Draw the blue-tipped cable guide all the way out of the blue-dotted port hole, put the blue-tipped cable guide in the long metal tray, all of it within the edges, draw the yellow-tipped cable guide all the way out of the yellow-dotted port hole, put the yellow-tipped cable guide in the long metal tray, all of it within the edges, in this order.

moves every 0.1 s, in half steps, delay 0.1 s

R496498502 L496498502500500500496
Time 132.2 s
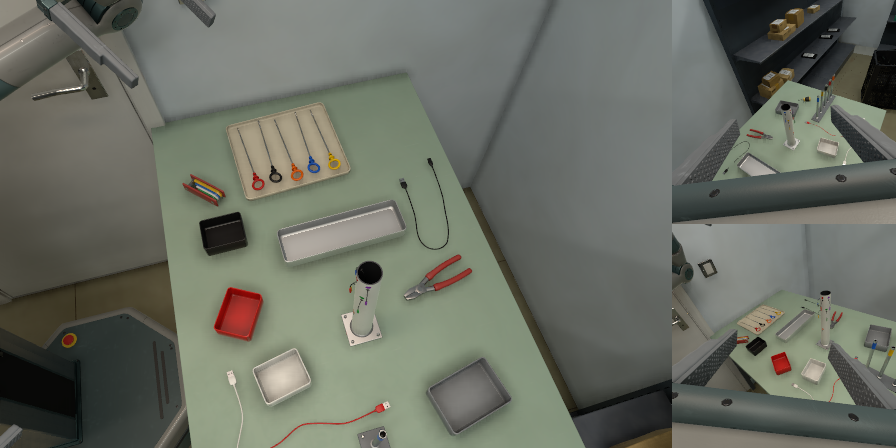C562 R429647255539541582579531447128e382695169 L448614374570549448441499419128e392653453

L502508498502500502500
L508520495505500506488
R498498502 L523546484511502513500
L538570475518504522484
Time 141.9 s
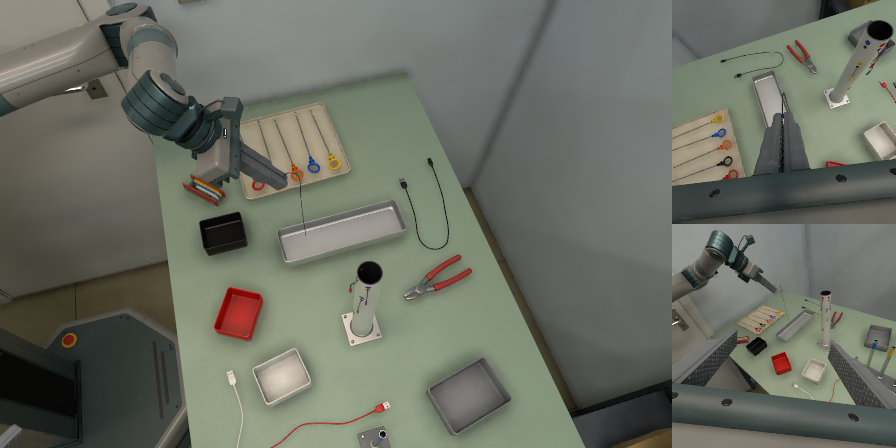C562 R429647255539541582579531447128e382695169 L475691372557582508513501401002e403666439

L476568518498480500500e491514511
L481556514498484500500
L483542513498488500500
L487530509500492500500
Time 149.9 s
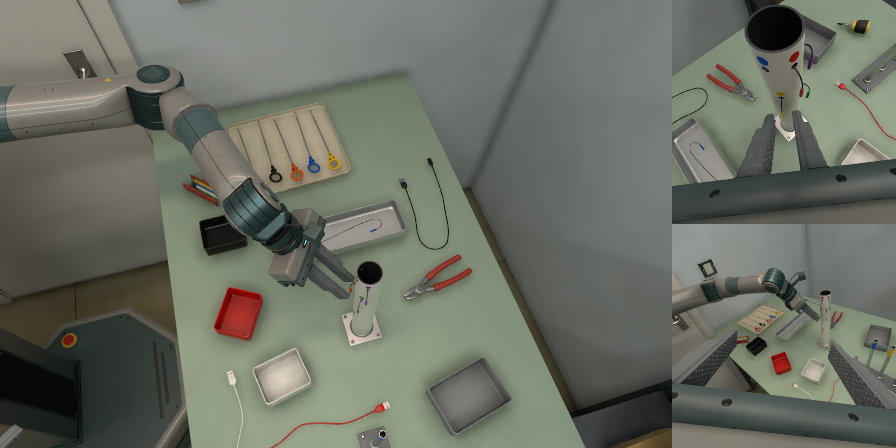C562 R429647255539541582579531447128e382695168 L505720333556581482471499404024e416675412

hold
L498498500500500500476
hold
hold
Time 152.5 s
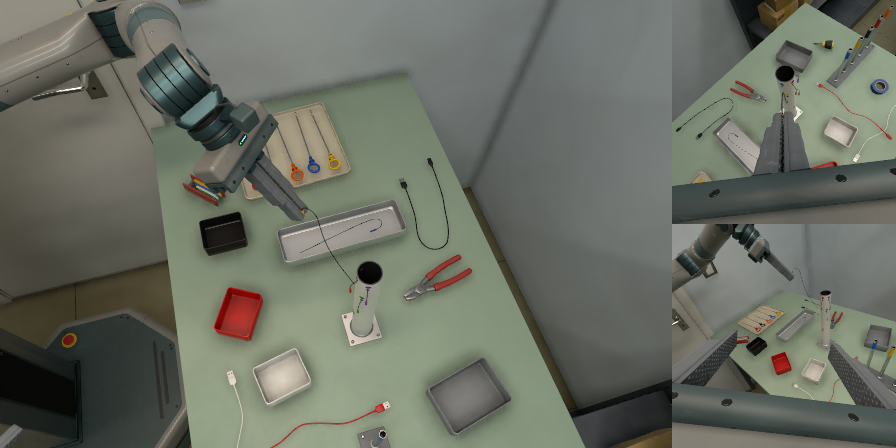C562 R429647255539541582579531447128e382695169 L484664345553581476458500409002e409643429

L464428521500506502500
L473446516500506502500
L483468511
L492484505
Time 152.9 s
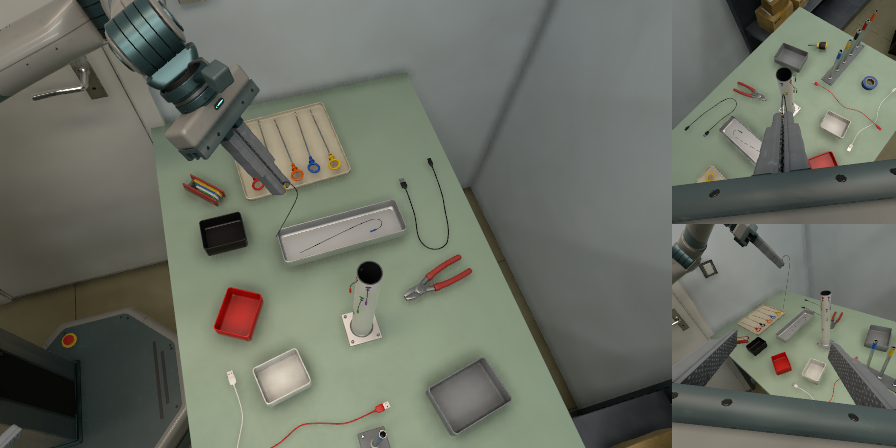C562 R428647255539541582579531447128e382695169 L479654348551582474455500411002e407638431

hold
hold
hold
hold
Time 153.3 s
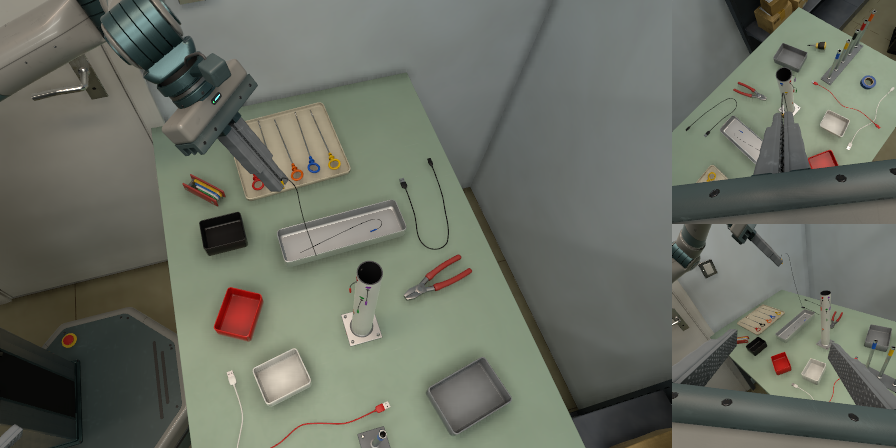C562 R429647255539541582579531447128e382695169 L479654348551582474455500411002e406637431

hold
hold
hold
hold
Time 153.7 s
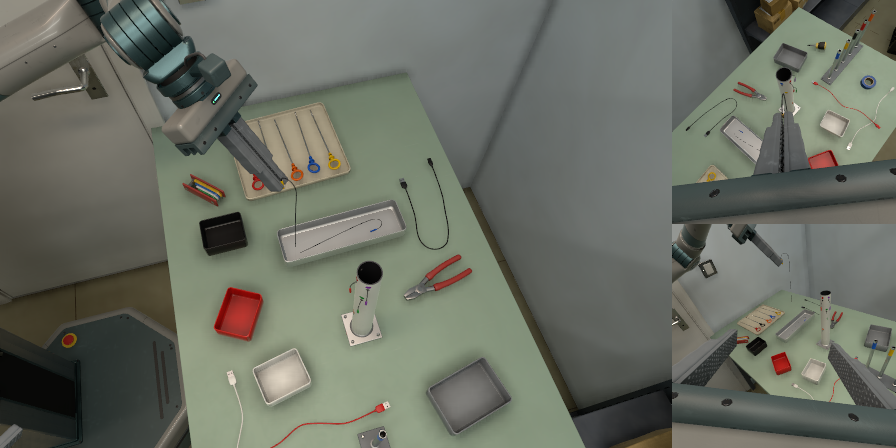C562 R429647255539541582579531447128e382695169 L479654348551582474455500411002e406637431

L495504506500496500500
L495512510500494500500
L492526517500488500500
L492538523500484500500
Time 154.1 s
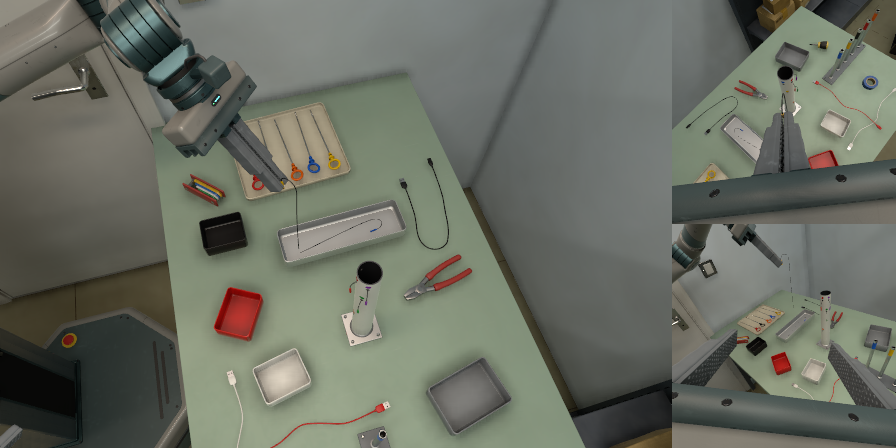C562 R429647255539541582579531447128e382695169 L479656349552582476458500409002e406638432

L489552531500478498500
L487564537500472500500
L484580543500466500500
L484592549500462500500
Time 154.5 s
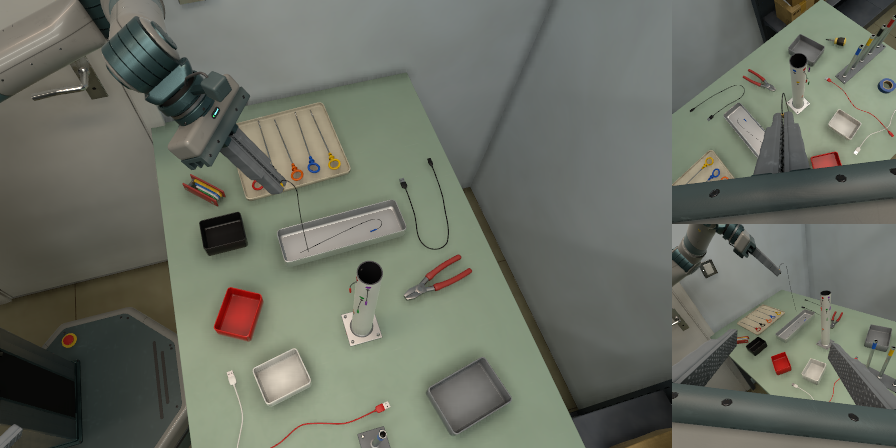C562 R429647255539541582579531447128e382695169 L477667355555582484473500404002e404644436

L481600553500460500500
L479604556500458500500
L479604558500456500500
L479600554500458500500
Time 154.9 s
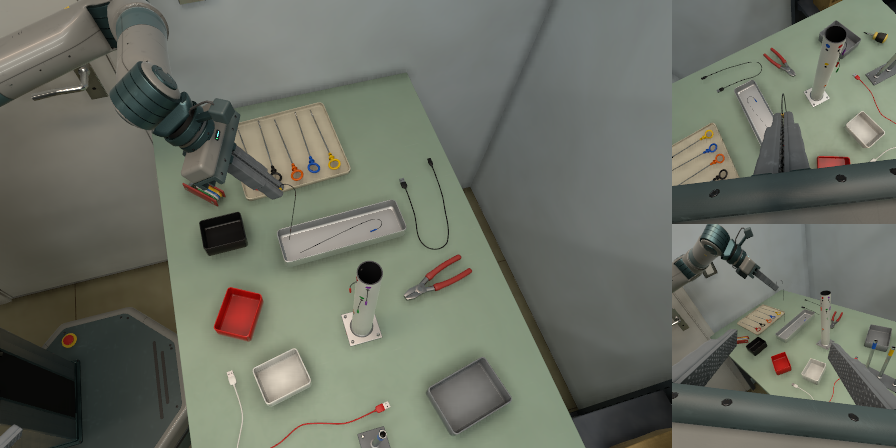C562 R429647255539541582579531447128e382695169 L474685364558582498498500400002e402653440

L480592550500462500500
L482580545502466502500
L485566537500472500500
L487554531500478500500
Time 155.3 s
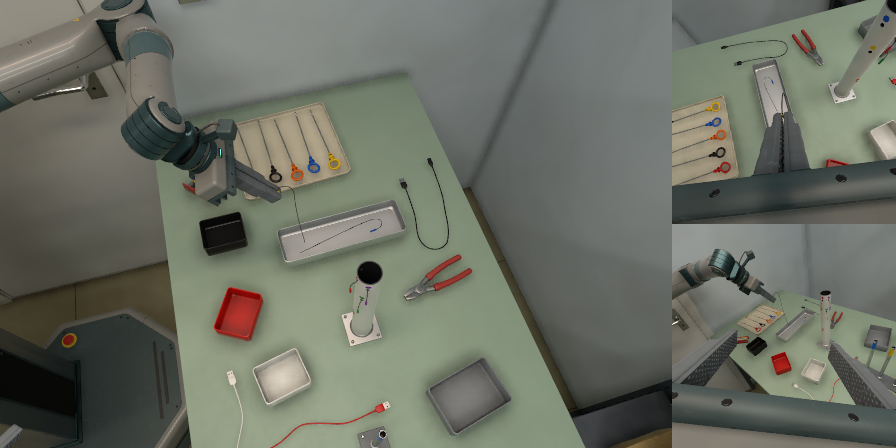C562 R429647255539541582579531447128e382695169 L471700372556582511519500402002e401662442

L490540523500484500500
L490526517500488500500
L493512509
L496504504500496500500
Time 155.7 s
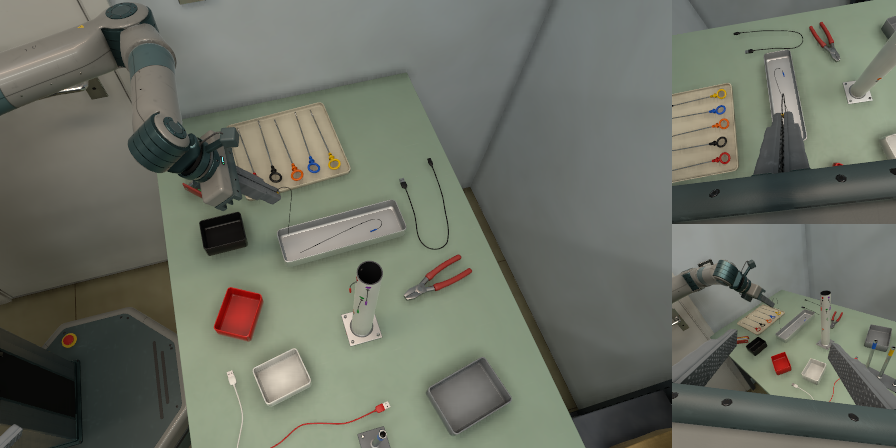C562 R429647255539541582579531447128e382695169 L470706375555582515527500404002e401666442

hold
hold
hold
hold
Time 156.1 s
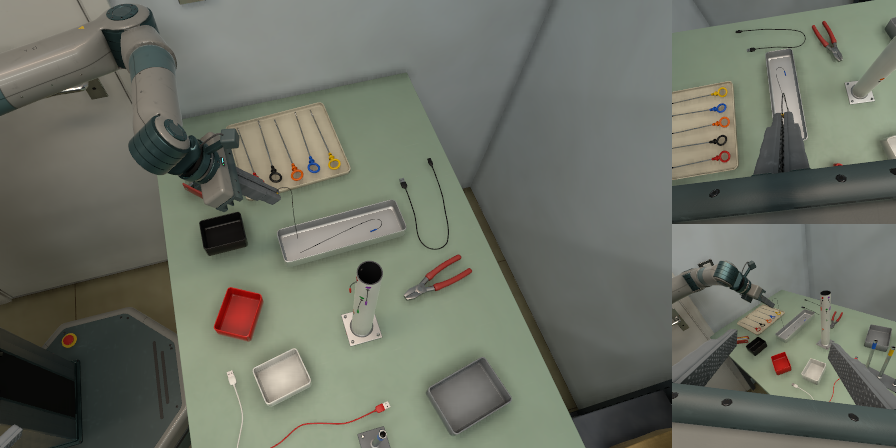C562 R429647255539541582579531447128e382695169 L470706375555582516528500404002e401666442

hold
hold
hold
L498502502
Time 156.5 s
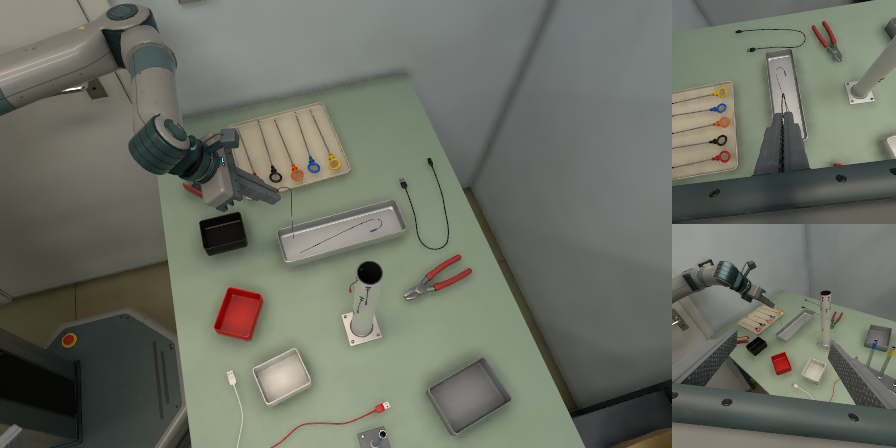C562 R429647255539541582579531447128e382695169 L470706375555582516528500404002e401666442

L498514502
L500530502
L508548505e496522504
L517560508500502500500e496530500
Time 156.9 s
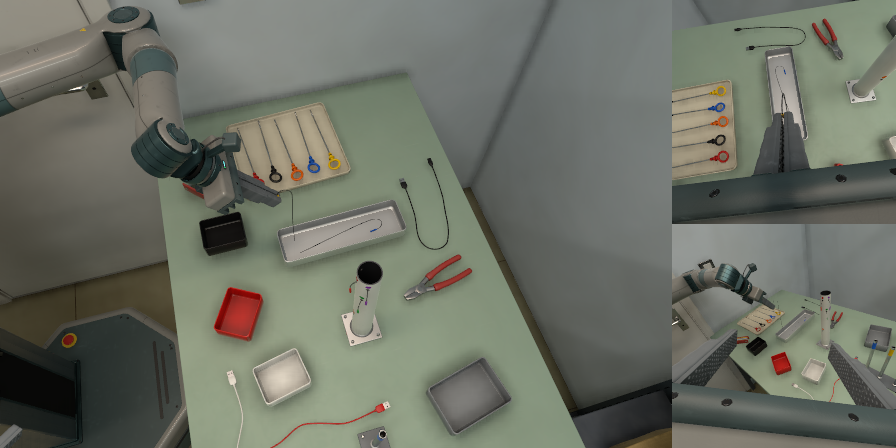C562 R429647255539541582579531447128e382695169 L471709375555582516528500404002e401667442

L535564513
L555558517
L572550522
L582546525
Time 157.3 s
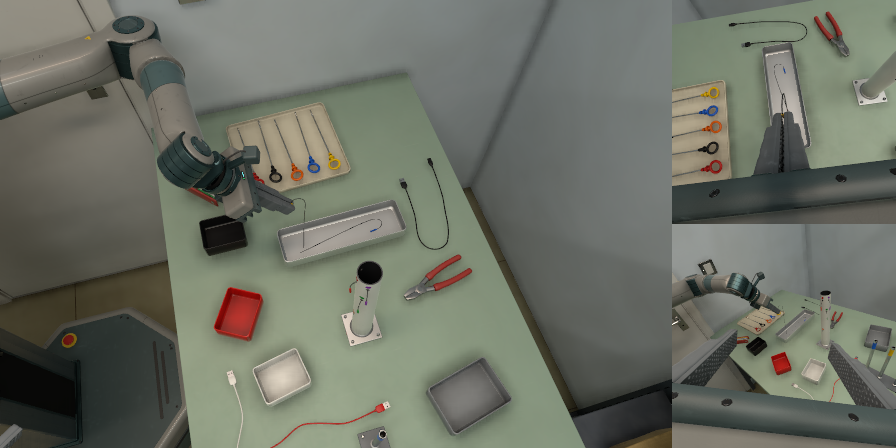C562 R429647255539541582579531447128e382695169 L480721378554582516527501404002e401673441

L586548526
L590554526
L588562526
L586568526
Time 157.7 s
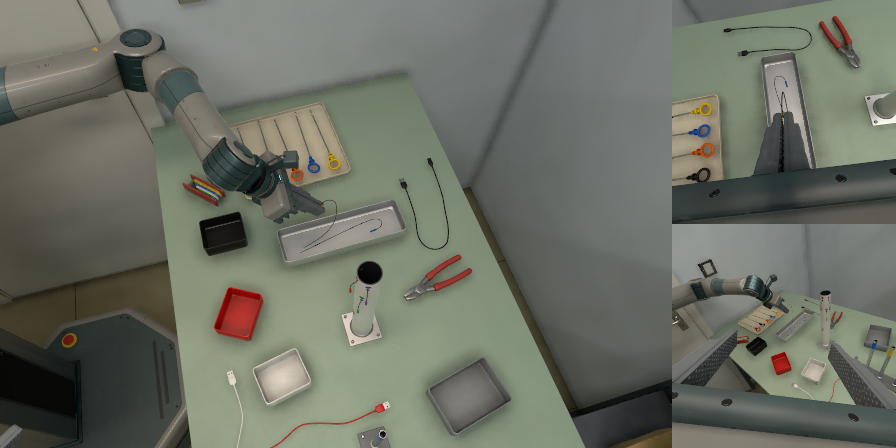C562 R429647255539541582579531447128e382695169 L495731382554583515527500404002e403678436

L580572525
L574576523e518530457
L565574520
L553572517
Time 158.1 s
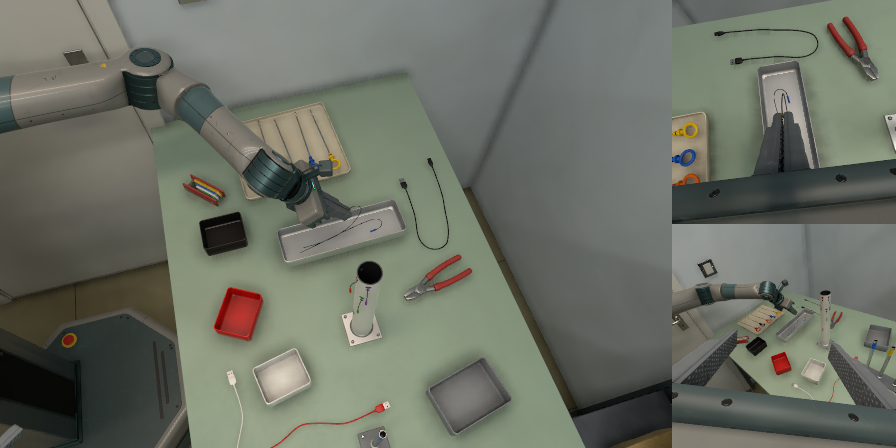C562 R429647255539541582579531447128e382695169 L509744386554582516527500404002e406683430

L541564514
L531556511
L525548508
L520542506
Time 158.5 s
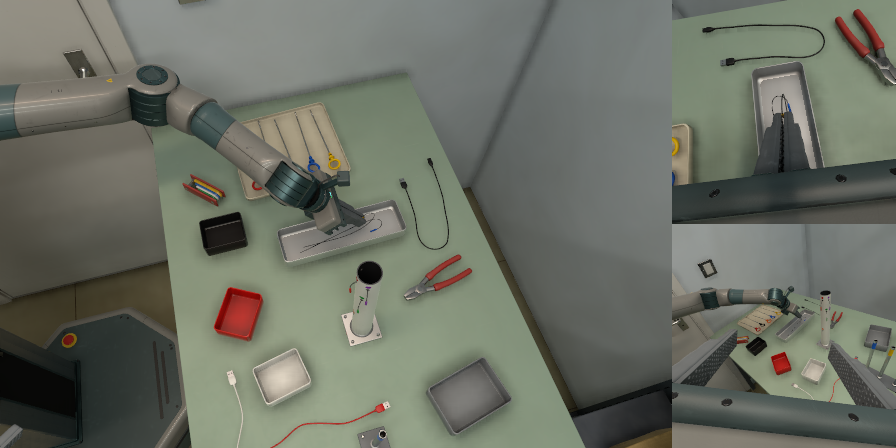C562 R429647255539541582579531447128e382695169 L515754388555582515527500404002e407687425

L516536505
L512532503500500498517
L508520505
hold
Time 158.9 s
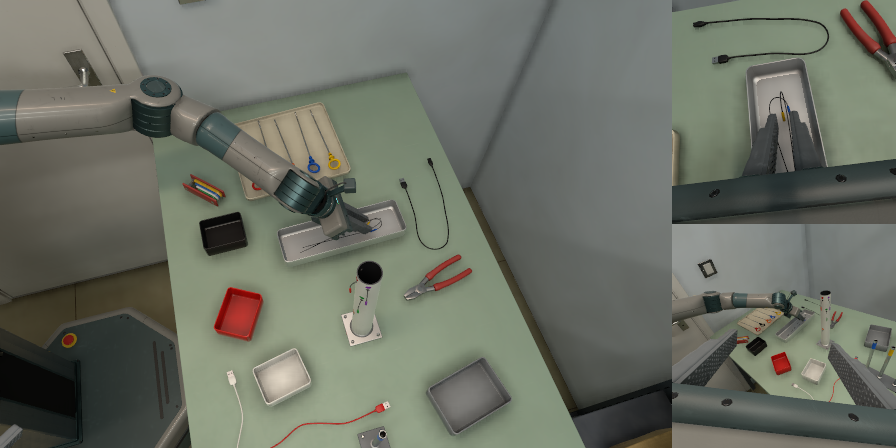C562 R429647255539541582579531447128e382695169 L519762389555582516527500404019e408691420

hold
hold
hold
hold
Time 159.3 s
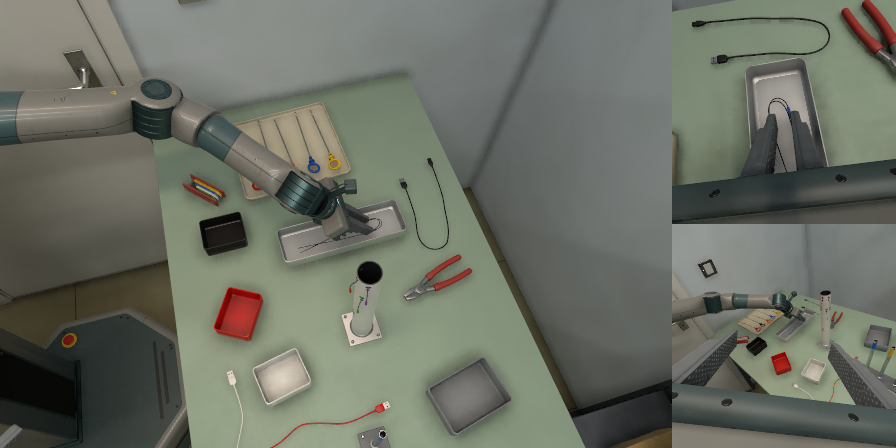C562 R429647255539541582579531447128e382695169 L519762389555582516527500404019e408692420

hold
L498486502
L496470502
L496442502
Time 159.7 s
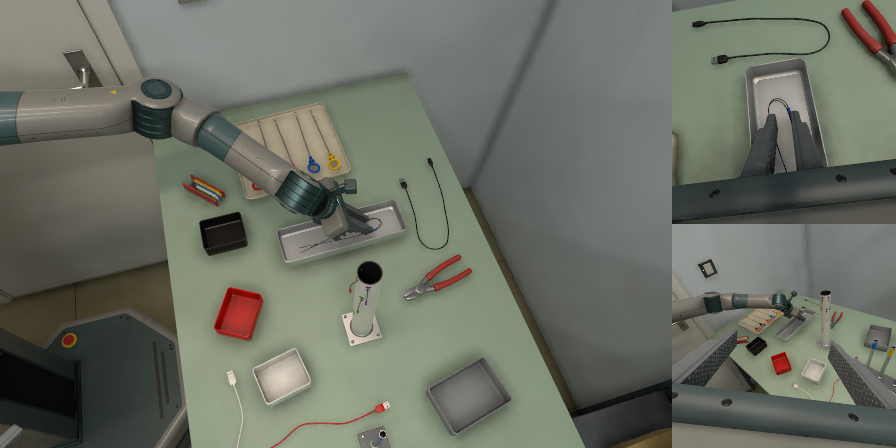C562 R429647255539541582579531447128e382695169 L519761389555582516527500404019e408691420

L494420499500500500514
L486400499
L474392494500500500527
L455394488
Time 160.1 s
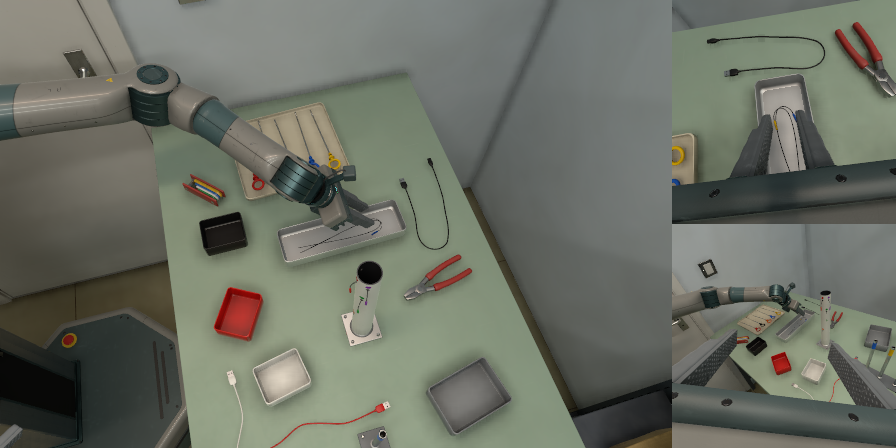C562 R429647255539541582579531447128e382695169 L518747389556582516527500404048e408686424

L437402484498500500521
L421412481e484456547
L413418480500500502519
L414428478
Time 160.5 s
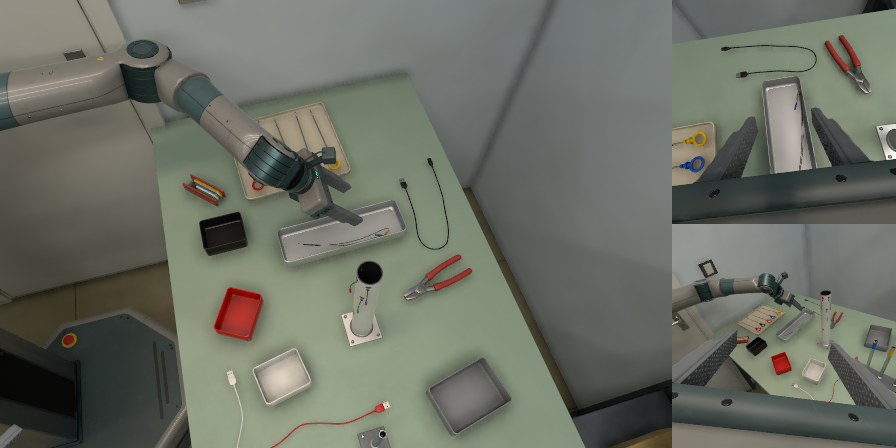C562 R429647255539541582579531447128e382695169 L505729385556581515527500404095e405676434

L420438479500500502505
L437454484
L455468490
L472482496
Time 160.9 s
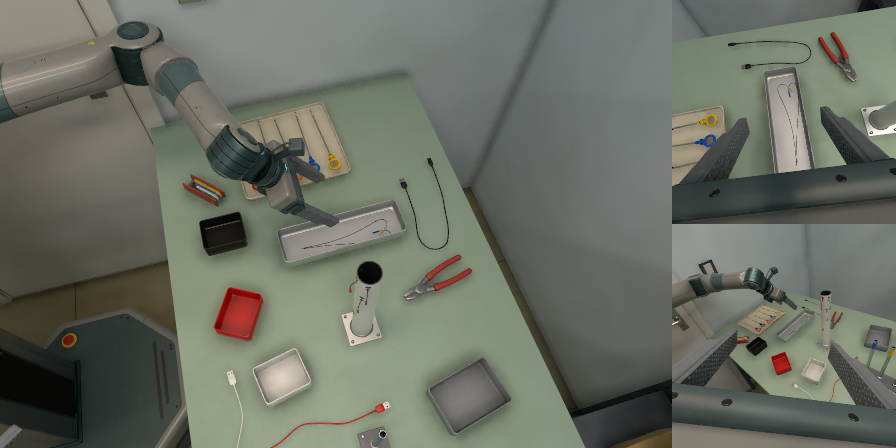C562 R428647255539541582579531447128e382695169 L494720382556581515527500404100e403672438

hold
hold
hold
hold
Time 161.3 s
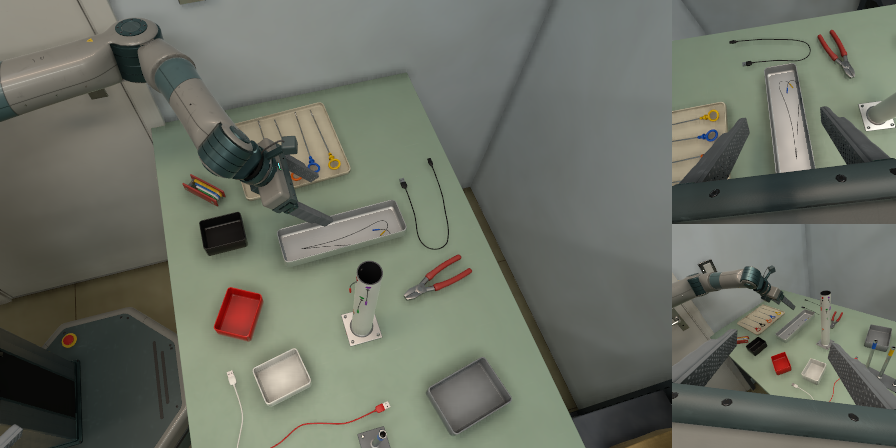C562 R429647255539541582579531447128e382695169 L492719382555582515527500404100e403671439

hold
hold
hold
hold
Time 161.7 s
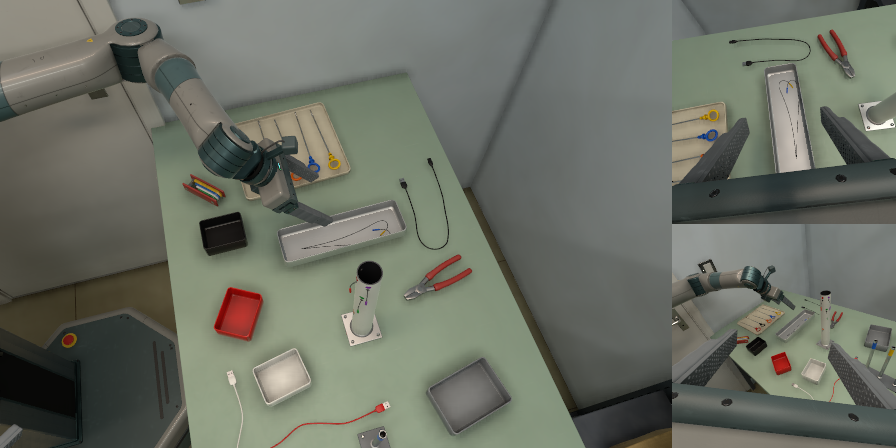C562 R429647255539541582579531447128e382695169 L492719382555582515527500404100e403671439

hold
hold
hold
hold
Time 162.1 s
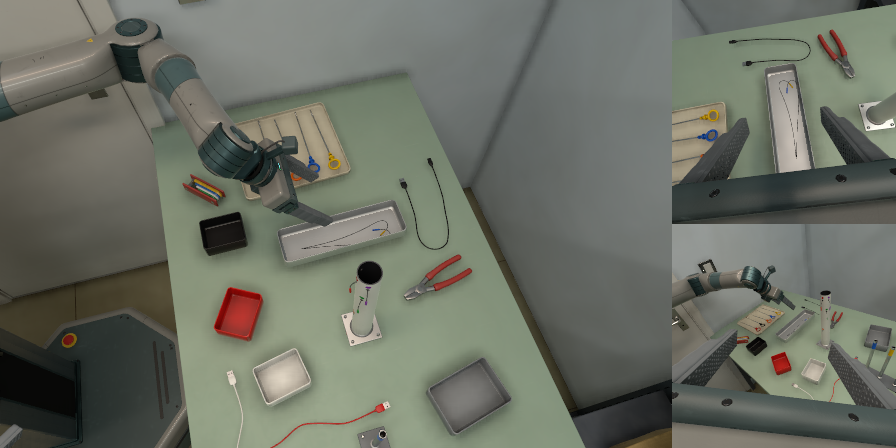C562 R429647255539541582579531447128e382695169 L492719382555582515527500404100e403671439

done
